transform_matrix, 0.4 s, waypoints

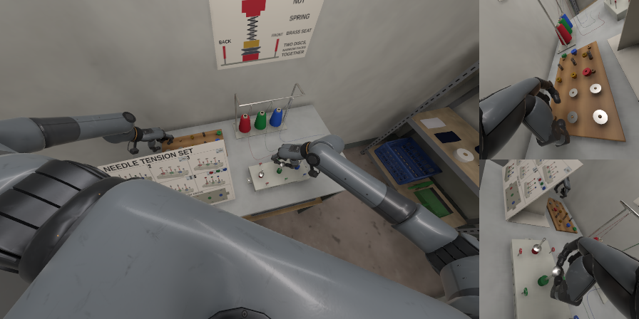R 471 -34 108, 0 -1 -100, 16 99 -1, 8, tips 17 28 108, 25 62 109, 6 44 68, -13 41 60. L 376 533 64, 1 0 -100, -91 41 -1, 19, tips 18 -22 108, 26 -71 109, 6 -44 75, -13 -40 67. Base. Head 22 62. Camera 110 24 741, 44 17 -88, 37 -93 0
right matrix: -0.987 0.158 -0.002 0.471 0.158 0.987 -0.008 -0.034 0.001 -0.009 -1.000 0.108; gripper: 0.008; thumb: 0.017 0.028 0.108; index: 0.025 0.062 0.109; middle: 0.006 0.044 0.068; ring: -0.013 0.041 0.060
left matrix: -0.412 -0.911 0.006 0.376 -0.911 0.412 -0.002 0.533 0.000 -0.006 -1.000 0.064; gripper: 0.019; thumb: 0.018 -0.022 0.108; index: 0.026 -0.071 0.109; middle: 0.006 -0.044 0.075; ring: -0.013 -0.040 0.067
base: 0.000 0.000 0.000
head: 0.380 1.083

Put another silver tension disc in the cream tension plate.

right matrix: -0.987 0.158 -0.002 0.471 0.158 0.987 -0.008 -0.033 0.001 -0.008 -1.000 0.106; gripper: 0.000; thumb: 0.018 0.031 0.106; index: 0.025 0.058 0.107; middle: 0.006 0.044 0.067; ring: -0.013 0.042 0.059
left matrix: -0.412 -0.911 0.006 0.375 -0.911 0.412 -0.002 0.530 -0.001 -0.006 -1.000 0.047; index: 0.026 -0.071 0.108; ring: -0.013 -0.040 0.066
base: 0.000 0.000 -0.001
